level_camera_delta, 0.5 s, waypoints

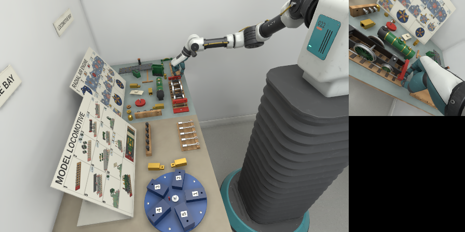R -25 651 1087, 0 100 -1, -99 0 -11, 3, tips 16 33 124, 16 58 126, 6 45 64, -10 43 57, -22 41 51. Base. Camera 1553, -5 67 74, 100 8 0

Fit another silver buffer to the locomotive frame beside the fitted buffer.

R500500500500500500507t499495500i499507500m500497507r500496506l501498504 B500500500
